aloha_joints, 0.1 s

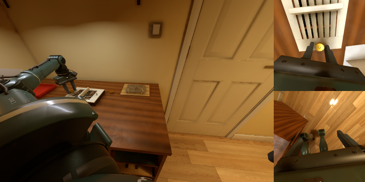R joints 111 45 -89 114 -70 98 -109, 384 -162 167, 0 0 -100, 0 -100 0, 110. L joints 96 108 -88 58 84 -96 -122, 146 772 54, 0 0 -100, -95 -31 1, 35. Torso joints 247. Base. Head 45 34. Camera 92 63 414, 59 58 -56, 71 -71 0
[1.679, 1.890, -1.538, 1.014, 1.468, -1.674, -2.136, 0.32, 1.936, 0.790, -1.555, 1.992, -1.221, 1.713, -1.911, 1.00, 0.247, 0.000, 0.000, 0.000, 0.784, 0.595]

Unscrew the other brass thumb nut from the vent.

[1.650, 1.892, -1.527, 1.017, 1.483, -1.663, -2.587, 0.20, 1.936, 0.790, -1.555, 1.992, -1.221, 1.713, -1.911, 1.00, 0.247, 0.000, 0.000, 0.000, 0.784, 0.595]
